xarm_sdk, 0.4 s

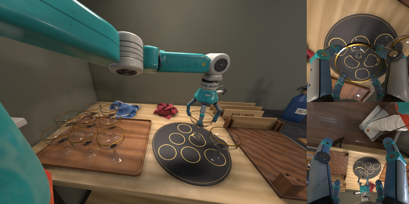R 318 -161 439, 0 0 -100, 0 100 0, 126, tips 0 -73 123, 72 0 123, 0 72 123, -72 0 123. L 561 158 137, 0 1 -100, 26 -97 -1, 84, tips 0 51 123, 48 0 123, 0 -47 123, -49 0 123. Head 42 25. Camera 145 62 381, 67 61 -42, 67 -74 0
right.set_servo_cartesian([318.5, -161.5, 438.8, -179.8, 0.1, 179.9])
right.set_gripper_position(850)
right.move_thumb(0.0, -72.6, 123.2)
right.move_index(72.4, 0.0, 123.3)
right.move_middle(0.0, 72.4, 123.3)
right.move_ring(-72.4, 0.0, 123.3)
left.set_servo_cartesian([561.2, 158.4, 137.5, -179.6, -0.2, 15.1])
left.set_gripper_position(568)
left.move_thumb(0.0, 50.8, 123.4)
left.move_index(48.0, 0.0, 123.2)
left.move_middle(0.0, -47.0, 123.2)
left.move_ring(-48.6, 0.0, 123.1)
head.move(41.9, 25.0)

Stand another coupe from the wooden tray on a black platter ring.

right.set_servo_cartesian([318.4, -161.7, 438.7, -179.8, 0.1, 180.0])
right.move_ring(-72.3, 0.0, 123.3)
left.set_servo_cartesian([559.5, 155.0, 132.1, -179.7, -0.3, 15.1])
left.set_gripper_position(470)
left.move_thumb(0.0, 43.5, 123.3)
left.move_index(32.2, 0.0, 122.0)
left.move_middle(0.0, -33.3, 122.1)
left.move_ring(-33.6, 0.0, 122.1)
